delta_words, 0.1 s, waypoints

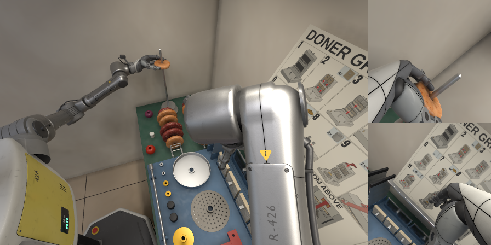R 126 388 234, 0 100 0, 88 0 47, 104, tips 9 -10 133, 25 112 135, 7 113 135, -11 113 131. L -153 516 893, 97 9 -22, -22 0 -98, 65, tips 12 -11 134, 24 -78 135, 7 -106 135, -11 -88 132. Base. Camera 899, -3 75 66, 100 4 0

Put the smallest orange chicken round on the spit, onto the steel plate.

R right 0 tipaway 0t500500500m500500500r500500500 L down 75 tipright 2 close 15t497484498i500500500m500515500r500500500 B500500500
